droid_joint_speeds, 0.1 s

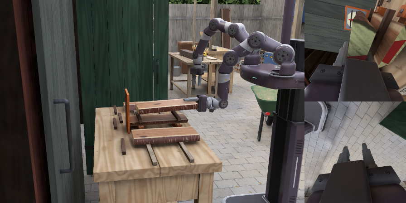R joints 56 46 20 86 0 29 -99, 307 -549 140, -1 0 -100, 70 -72 -1, 36. L joints -35 64 53 62 36 -89 -91, 544 12 145, 100 2 2, 2 1 -100, 36. Torso joints 900. Base. Camera 1005 1684 630, -15 -95 -26, -99 15 0

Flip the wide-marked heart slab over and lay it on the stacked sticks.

[0.00, 0.00, 0.00, 0.00, 0.00, 0.00, 0.00, 0.61, -0.08, 0.01, -0.06, -0.04, 0.08, 0.06, -0.05, 1.00, 0.000, 0.000, 0.000, 0.00]
